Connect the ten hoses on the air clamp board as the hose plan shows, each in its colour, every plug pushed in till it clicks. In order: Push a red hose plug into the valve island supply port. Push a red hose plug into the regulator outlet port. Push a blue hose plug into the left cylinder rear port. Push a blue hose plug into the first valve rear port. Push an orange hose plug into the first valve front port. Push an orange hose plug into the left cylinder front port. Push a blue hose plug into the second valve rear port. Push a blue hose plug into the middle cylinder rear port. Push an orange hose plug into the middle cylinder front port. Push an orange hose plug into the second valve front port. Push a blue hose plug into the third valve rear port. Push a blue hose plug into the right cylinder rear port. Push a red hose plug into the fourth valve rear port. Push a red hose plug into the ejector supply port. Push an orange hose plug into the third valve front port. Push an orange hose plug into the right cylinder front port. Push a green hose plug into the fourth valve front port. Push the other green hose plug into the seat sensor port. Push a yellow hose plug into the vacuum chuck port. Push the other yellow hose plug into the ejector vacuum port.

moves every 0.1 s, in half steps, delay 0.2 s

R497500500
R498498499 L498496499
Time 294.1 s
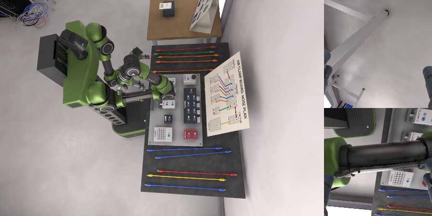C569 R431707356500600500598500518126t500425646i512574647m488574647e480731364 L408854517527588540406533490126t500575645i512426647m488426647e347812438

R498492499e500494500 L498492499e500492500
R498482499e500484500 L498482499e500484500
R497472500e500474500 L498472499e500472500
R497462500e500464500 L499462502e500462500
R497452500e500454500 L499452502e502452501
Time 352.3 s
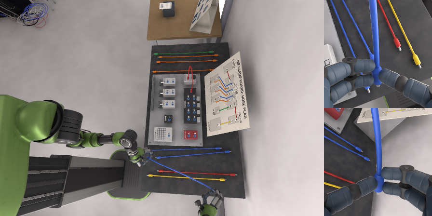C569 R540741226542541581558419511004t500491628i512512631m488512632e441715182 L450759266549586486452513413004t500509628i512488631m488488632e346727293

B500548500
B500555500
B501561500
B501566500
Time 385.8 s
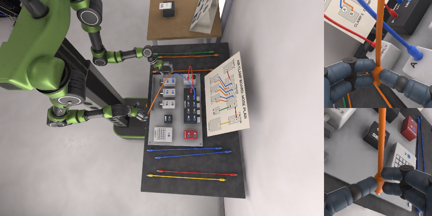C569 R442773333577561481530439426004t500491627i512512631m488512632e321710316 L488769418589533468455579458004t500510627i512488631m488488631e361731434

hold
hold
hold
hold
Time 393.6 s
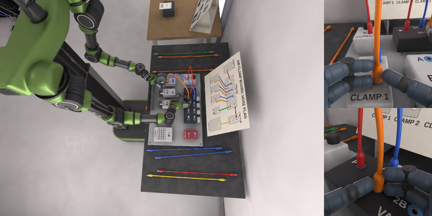C569 R517780371582525552556485419018t500482629i512518630m488517630e400735325 L479780408597525495492513401018t500518629i512483630m488483630e350726443

Lt500501500i500499500
R496498499t500501500 L496498499501500498500
R479492491500500503500i500499500 L479488494505504496500
R461484482500500507500 L461476485512512494500
R445476480498500516500 L453462472521520489500
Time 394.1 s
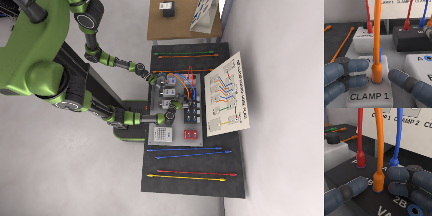C569 R516779371581526552556485419024t500479630i512520631m488520631e399735325 L478780408597524495492513401024t500521629i512480630m488480631e350726443

R437470480497500523500 L455452460531530483500
R437468484497502530500 L465450453540536478500
R440466487495504534500 L478452450547538475500
R441466488495504536500 L489458449551538473500
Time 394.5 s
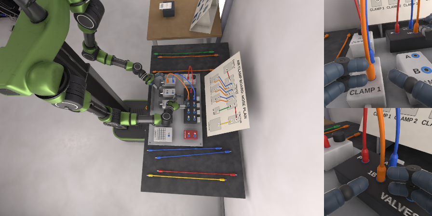C569 R509776368579533552558490419023t500479630i512519630m488520631e390736325 L472775404597519487483525405024t500521629i512480630m488480631e345723446

R443464486492506537500 L499464452552538472500
R444464485492508540500 L508470453552536472500
R443462482490510540500 L516476457553536470500
R443462479488512541500 L526482457553534470500
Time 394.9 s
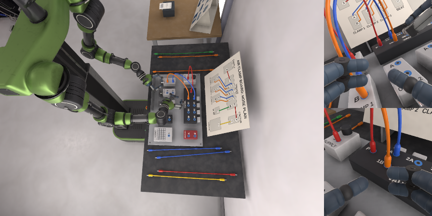C569 R499771366572550548557498418023t500479630i512519630m488520631e382736325 L470768396595511471470553421024t500521629i512480630m488480631e345723449

R441460475488512541500 L534486458554532468500
R439460471487514543500 L548488456554530466500
R438458465486516542500 L558490454552528464500
R438456463486518542500 L567492448551528463500
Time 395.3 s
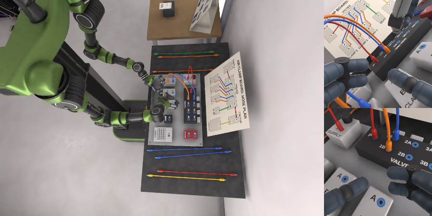C569 R490766363561568541551505414023t500479630i512519630m488520631e378736325 L475765388590506456469578446024t500521629i512480630m488480631e352727448

R439456461484520541500 L572492445545528464500
R444460462485518536500 L572494445538524466500
R453468466487514530500 L566494450529522472500
R467478477491510521500 L544494466519514482500
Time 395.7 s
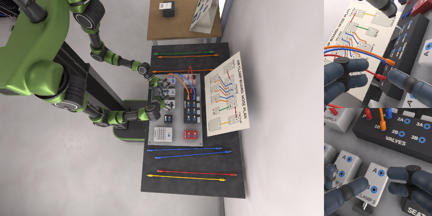C569 R480759356548583529541508409023t500479630i512519630m488520631e377736325 L485763380583502444480595474024t500521629i512480630m488480631e364732445

L523496483
hold
hold
hold
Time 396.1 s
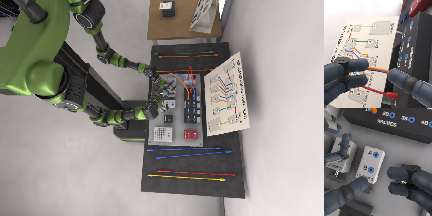C569 R475756352539589522534508406023t500479630i512519630m488520631e377736325 L492763374578500437489598485024t500521629i512480630m488480631e371734443

hold
R500500500
hold
L496498499
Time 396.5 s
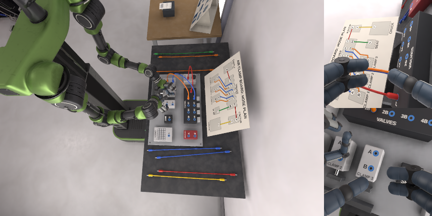C569 R475756353539589522534508406023t500479630i512519630m488520631e378736325 L492763374578500437488598486024t500521629i512480630m488480631e371734443

hold
hold
L497498500
hold
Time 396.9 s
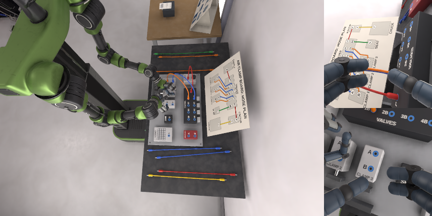C569 R475756353539589522534508406023t500479630i512519630m488520631e378736325 L492763374578500438488598485024t500521629i512480630m488480631e371734443

hold
B500498500
B500493500
B501484500
B501475500
B501467500
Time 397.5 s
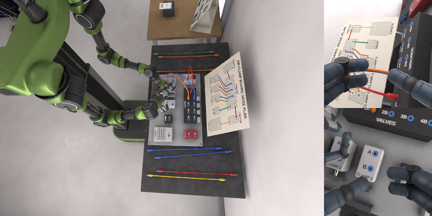C569 R475756351539589522534508406023t500479630i512519630m488520631e378736322 L492763373578500438488598485024t500521629i512480630m488480631e371734440

B501459500
B502452499
B502446499
B502441500
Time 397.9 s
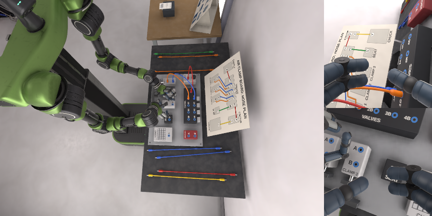C569 R475756337539589522534508406023t500479630i512519630m488520631e377736306 L492763358578500437488598485024t500521629i512480630m488480631e371734424

B502436500
B503432500
B503429499
B503427499
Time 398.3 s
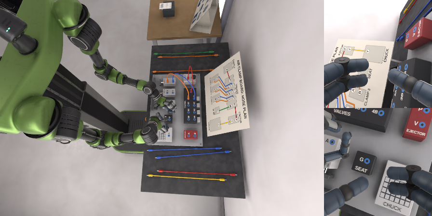C569 R475756312539589522534508406023t500479630i512519630m488520631e377736280 L492763333578500437488598485024t500521629i512480630m488480631e371734398

B502427499
B502428500
B502430500
B503432500
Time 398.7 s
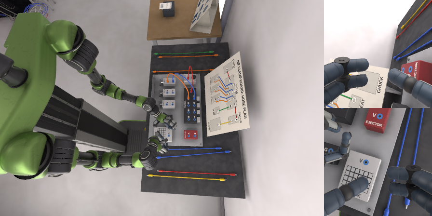C569 R474756278539589522534508406023t500479630i512519630m488520631e376736250 L491763299578500437488598486024t500521629i512480630m488480631e370734368

B503436500
B502441500
B502446499
B502452499
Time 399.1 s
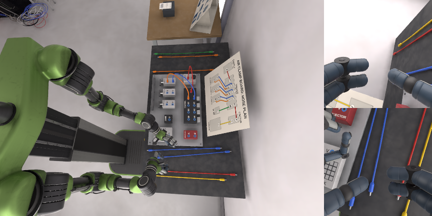C569 R474756251539589522534509406023t500479630i512519630m488520631e376736224 L491763272578500437488598486024t500521629i512480630m488480631e370734342

B502460500
B501468500
B501476500
B500484500
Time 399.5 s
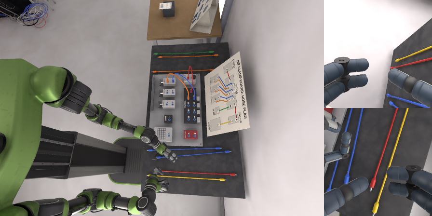C569 R473756233539589522534509406023t500479630i512519630m488520631e376736207 L491763255578500437488598486024t500521629i512480630m488480631e370734325

hold
hold
hold
hold
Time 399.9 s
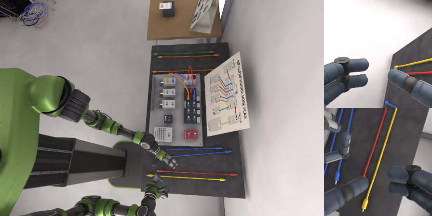C569 R473756229539589522534509406023t500479630i512519630m488520631e376736202 L490763251578500437488598486024t500521629i512480630m488480631e369734320

hold
hold
R494506501499502504500 L521504496509504502500
R492516507497504508500 L546512500519508502500
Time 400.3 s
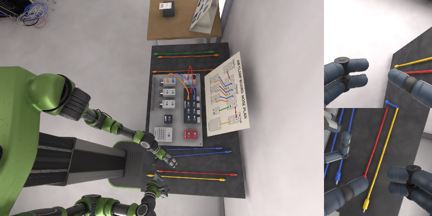C569 R473756230539589522534508406023t500479630i512519630m488520631e376736203 L490763252578500437488598485024t500521629i512480630m488480631e369734321

R489528514495506514500 L580520504530514503500
R490538520494506518500 L604530509542518504500
R491544526495508524500 L619534515551520506500
R491546531495508526500 L625536520558522507500
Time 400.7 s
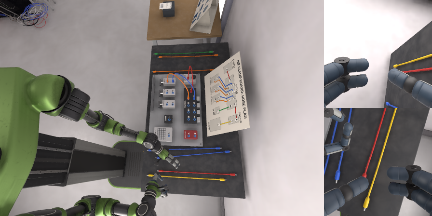C569 R472760231534592519531508405023t500479630i512519630m488520631e376736202 L500766251574509433487599499024t500521629i512480630m488480631e380735316

R490548536493508530500 L622534528562522507500
R490548540493506530500 L619530533566522510500
R489546544490506530500 L610524537566522510500
R489544547490506530500 L604518539566520513500
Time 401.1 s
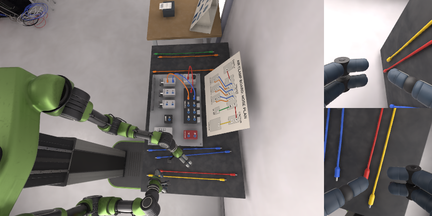C569 R470768236520597514526509404023t500479630i512519630m488520631e380736202 L520772255564534431486593532024t500521629i512480630m488480631e403735309

R488540551489504531500 L595512540566520513500
R489538554489504531500 L590504541566520513500
R488536559489504531500 L582494538564520511500
R487534560489504531500 L578484537564520511500
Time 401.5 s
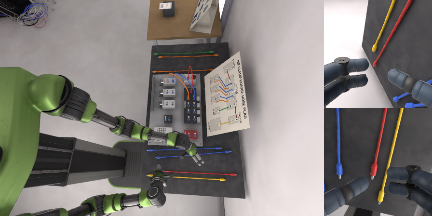C569 R469775244504600508522507403023t500479630i512519630m488520631e387736203 L536776262553561441486575565024t500521629i512480630m488480631e424729304

R484530563487504530500 L570476533564518511500
R483528565487504530500 L563468530564520511500
R479526567484504531500 L556462525566520510500
R479526567485502529500 L550456520564520509500
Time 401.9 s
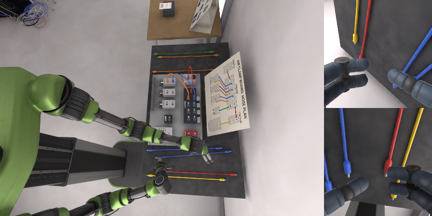C569 R467780252489599502519504402023t500479630i512519630m488520631e396735207 L546775267545579458490551585024t500521629i512480630m488480631e441719298

R480524563485502526500 L540458513558518509500
R482522554487502520500 L531462509550516508500
R484524541491502516500 L520478503536514505500
R485524529493500510500 L512490501526510502500
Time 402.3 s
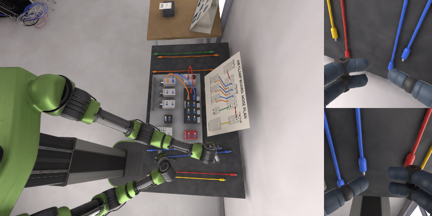C569 R463784264472596492517497402023t500479630i512519630m488520631e404733212 L555768271536592485499517599024t500521629i512480630m488480631e453707290

R489518517 L504498501514506501500
hold
hold
hold
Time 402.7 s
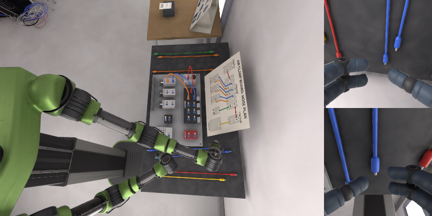C569 R461787267468594489517495402023t500479630i512519630m488520631e406732215 L557767271534594493503506600024t500521629i512480630m488480631e456703288

hold
R498504499
R498512499
R497520498500500503500
R497526498
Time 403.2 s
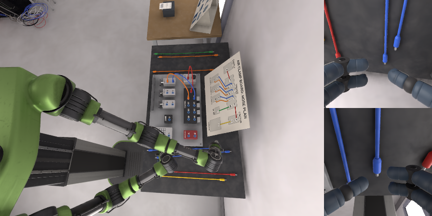C569 R461789267468594489517495402023t500479630i512519630m488520631e406732215 L557767271534594494504505600024t500521629i512480630m488480631e456703287

R498530499
R498530499
R498528499
R497524500
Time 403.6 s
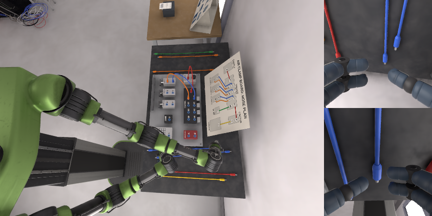C569 R461793267466594489517495402023t500479630i512519630m488520631e407732215 L557768271534594494504505600024t500521629i512480630m488480631e456703287

R497518500
R497512500
hold
hold
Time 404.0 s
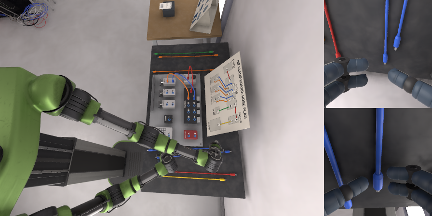C569 R461796267466594489517495402023t500479630i512519630m488520631e407732215 L557768271534594494504505600024t500521629i512480630m488480631e456703287

hold
Rt500505500i500495501m500495500
hold
Rt500505500m500495500
Rt500505500i500495500m500495500
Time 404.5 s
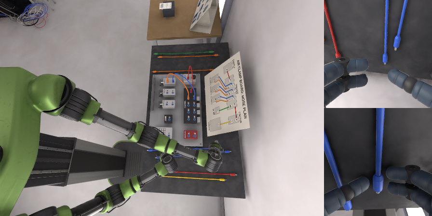C569 R461796267467594489517495402015t500483630i512515630m488516631e407732215 L557768271534594494504505600024t500521629i512480630m488480631e456703287

Rt500505500i500495500m500495500
Rt500505500i500495500m500495500
Rt500501500i500500501m500495500
Rt500504497i500498499m500497498
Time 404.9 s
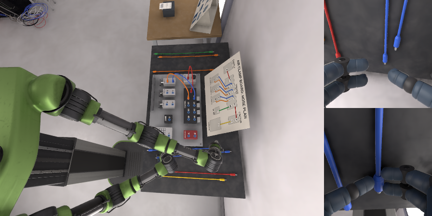C569 R461796267467594489517495402007t500488630i512512630m488512632e407732215 L557768271534594494504505600024t500521629i512480630m488480631e456703287

Rt500509494i500494497m500493496
Rt500514491i500490495m500490493
Rt500514491i500489495m500489493
Rt500512492
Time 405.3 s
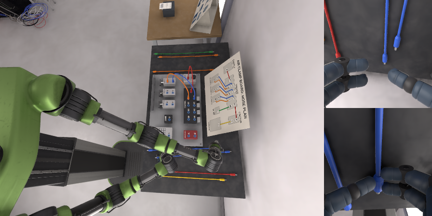C569 R461797267467594489517495402005t500490628i512512630m488512632e407732215 L557768271534594494504505600024t500521629i512480630m488480631e456703287

Rt500511493
hold
hold
R488488499
R474476498
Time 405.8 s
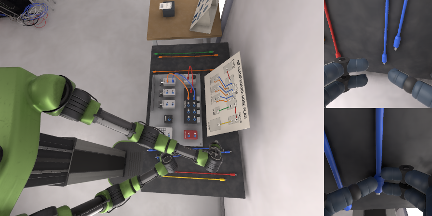C569 R461796267467594489517495402004t500491627i512512630m488512632e407732215 L557768271534594494504505600024t500521629i512480630m488480631e456703287

R444474498500498500500t500510494i500490495m500489493
R415478496t500507496i500492496m500491495 L493500500
R392486493500496500500 L477512500
R382490493500496500500 L454528500
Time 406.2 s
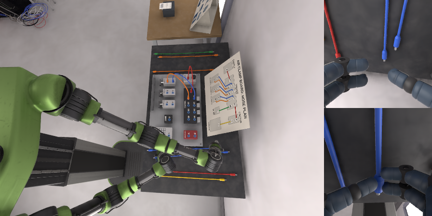C569 R452793266467594489518495402004t500491627i512512631m488512632e401734212 L557768271534594494504505600024t500521629i512480630m488480631e456703288

R382492493500496500500 L428552503
R382494493500496500500 L412570503
R394494494 L411580505
R406494494500496500500 L424580505
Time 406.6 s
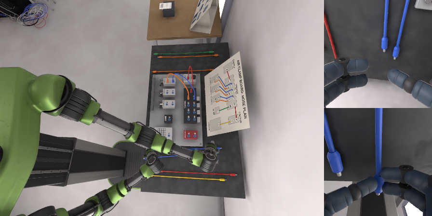C569 R436792265468594488520495402004t500491627i512512631m488512632e387736205 L548774271534594494504505600024t500521629i512480630m488480631e448712289

R426494494 L443568502
R445496496 L460554502
R467498497 L476532502
hold
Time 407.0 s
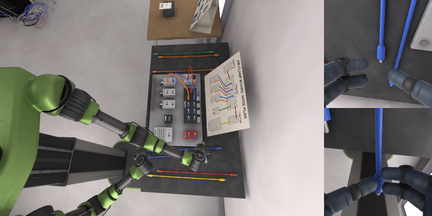C569 R423791264468594488522495403004t500491627i512512631m488512632e379736198 L538786272534594494504505600024t500521629i512480630m488480631e439719291

hold
hold
hold
L497506500
L497516500501502498500
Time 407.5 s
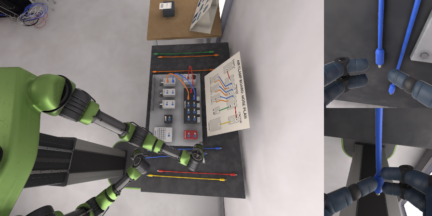C569 R421791264468594488522495403004t500491627i512512631m488512632e378736197 L536788272534594494504505600024t500521629i512480630m488480631e438720292

L497528500
L496534499500504500500
L497534500
L497532500500502500500
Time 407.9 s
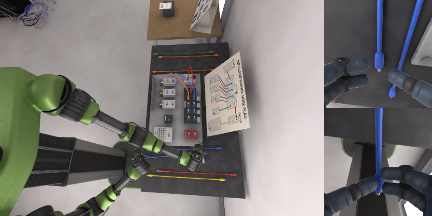C569 R421791264468594488522495403004t500491627i512512631m488512632e378736197 L536792272534594494505505600024t500521629i512480630m488480631e439719291

L497524500
L497518500
hold
hold
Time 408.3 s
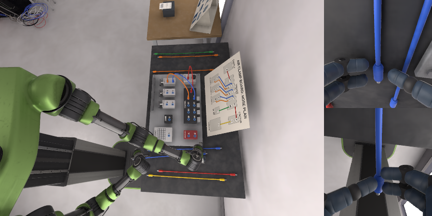C569 R421791264468594488522495403004t500491627i512512631m488512632e378736197 L536796272534594493506505600024t500521629i512480630m488480631e440718291

hold
Lt500496500i500504500m500504500
Lt500495500m500505500
Lt500495500i500504500m500505500
Lt500495500i500504501m500505500
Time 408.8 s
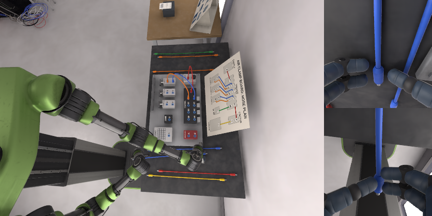C569 R421791264468594488522495403004t500491627i512512631m488512632e378736197 L536797272534594493506505600020t500519629i512482630m488482631e440718291

Lt500495500i500504501m500505500
Lt500495500i500504501m500505500
Lt500495500i500504501m500505500
Lt500501500i500504501m500500499
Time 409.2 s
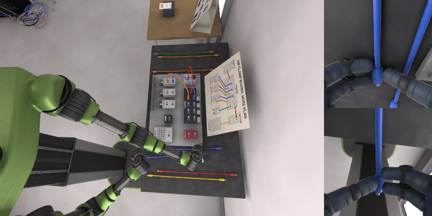C569 R421791264468594488522495403004t500491627i512512631m488512632e378736197 L536797272534594493506505600008t500513629i512487630m488488631e440718291

Lt500497498i500502499m500503498
Lt500491494i500505497m500507496
Lt500486491i500508495m500511494
Lt500486491i500509495m500512494
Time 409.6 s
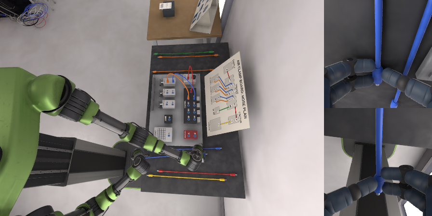C569 R421791264468594488522495403004t500491627i512512631m488512632e378736197 L536797272534594493506505600007t500512629i512488630m488488631e440718291

hold
Lt500489493
Li500510495
hold
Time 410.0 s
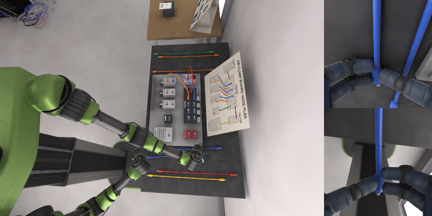C569 R421791264468594488522495403004t500491627i512512631m488512632e378736197 L536797272534594493506505600004t500509627i512488630m488488632e440718291

hold
R500492497501498498500 L499490504497496500500
R503486492501496496500 L501478508493492502500
R508482483504494488500 L505466516485486503500t500490495i500509496m500511494
R512484474506492482500 L507458523476480505500t500493496i500507497m500509495
R515486464507488475500 L507452533467472507500
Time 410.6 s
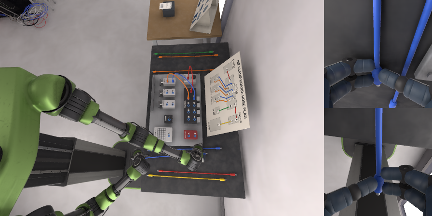C569 R422790264469594488523495403004t500491627i512512631m488512632e377736197 L536795273534594493503507600004t500509627i512488630m488488632e440719292

R520488457509484469500 L504448541457466510500
R524488453510482464500 L502446544449462511500i500507496
R526488452512480461500 L499446544444460510500
R526486452512478459500 L494444544440462509500t500492496i500508496
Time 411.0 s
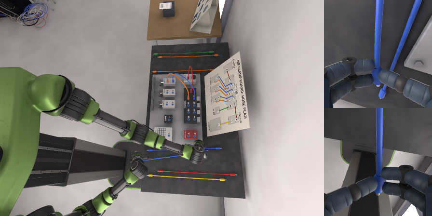C569 R425788258483598491529496404004t500491627i512512631m488512632e371735192 L537788277532593480487525596004t500509628i512488631m488488632e440720298

R527486455512478459500 L490444543438464508500i500507496
R524484458512476459500 L484446543438466505500t500493496
R525482464512478459500 L480446543438466505500t500491495i500508496m500510494
R523478467510476457500 L473450545439466504500t500492495
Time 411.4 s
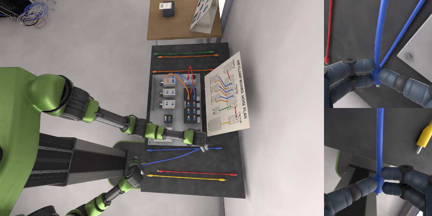C569 R431786250508600498540495408004t500491627i512512631m488512632e361732188 L536778284535583456465555575004t500509628i512488631m488488632e437723307

R522476471510478457500 L467450543438466503500t500491494i500509495m500511493
R521476476510478457500 L460454542438464503500t500490494m500512493
R522476481510478460500 L454458543438464503500t500489493i500510494
R520476487510480460500 L448464541439462504500
